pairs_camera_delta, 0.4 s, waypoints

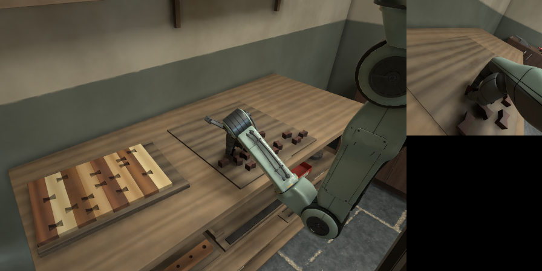R 109 52 1016, -19 70 69, 56 -51 66, 0, tips 19 42 149, 21 71 150, 8 52 89, -13 48 79. Base. Camera 649, 0 -83 -56

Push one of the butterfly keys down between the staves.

position x=-5 y=-29 z=-23 rotation rx=+0.0 ry=-0.6 rz=-0.4 grip=-1 thumb thumb_x=+1 thumb_y=+8 thumb_z=-2 index index_x=+1 index_y=-7 index_z=-1 middle middle_x=+0 middle_y=-1 middle_z=-7 ring ring_x=+0 ring_y=+0 ring_z=-5 | base forward=+0 left=+0 turn_left=+0.0
